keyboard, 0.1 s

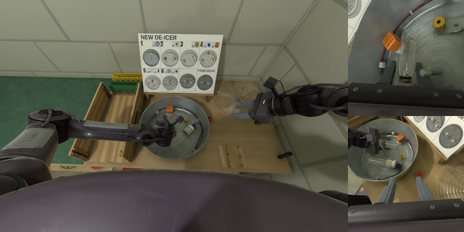R 250 436 281, -55 77 34, 53 0 85, 43. L -37 641 346, 1 70 71, 56 58 -59, 42. Base. Camera 686, 0 86 51, 100 0 0

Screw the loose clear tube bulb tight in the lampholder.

L> f1 w1 i2 j2
